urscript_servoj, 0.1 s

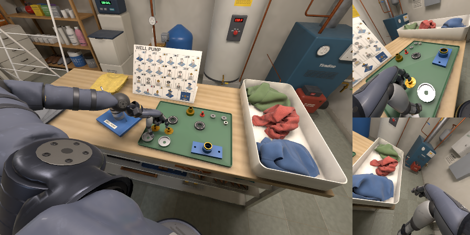R joints -21 123 22 116 89 -47 49, 516 -325 274, 0 0 -100, 100 0 0, 96, tips 15 -12 123, 21 106 124, 4 106 125, -13 107 122, -28 104 102. L joints 49 96 -79 118 104 -23 0, 396 348 60, -9 -36 -93, -97 23 0, 46, tips 15 -5 125, 15 -88 126, 6 -44 74, -10 -40 66, -22 -39 60. Torso joints 713. Base. Head 36 47. Camera 114 47 584, 55 40 -73, 59 -81 0
servoj([-0.3655, 2.1474, 0.3810, 2.0251, 1.5556, -0.8155, 0.8543]) # right
rq_move(0) # right
set_thumb([0.015, -0.012, 0.123]) # right
set_index([0.021, 0.106, 0.124]) # right
set_middle([0.004, 0.106, 0.125]) # right
set_ring([-0.013, 0.107, 0.122]) # right
set_little([-0.028, 0.104, 0.102]) # right
servoj([0.8580, 1.6744, -1.3843, 2.0624, 1.8114, -0.3952, -0.0081]) # left
rq_move(134) # left
set_thumb([0.015, -0.005, 0.125]) # left
set_index([0.015, -0.088, 0.126]) # left
set_middle([0.006, -0.044, 0.074]) # left
set_ring([-0.010, -0.040, 0.066]) # left
set_little([-0.022, -0.039, 0.060]) # left
set_torso([0.713])
set_base([0.000, 0.000, 0.0000])
set_head([0.6272, 0.8216])

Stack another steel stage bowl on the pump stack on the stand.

servoj([-0.3663, 2.1479, 0.3813, 2.0244, 1.5560, -0.8152, 0.8539]) # right
servoj([0.8496, 1.6472, -1.3956, 2.0615, 1.8331, -0.3981, -0.0769]) # left
rq_move(133) # left
set_index([0.015, -0.088, 0.125]) # left
set_little([-0.021, -0.039, 0.060]) # left
set_base([0.000, 0.000, -0.0004])
set_head([0.6256, 0.8216])
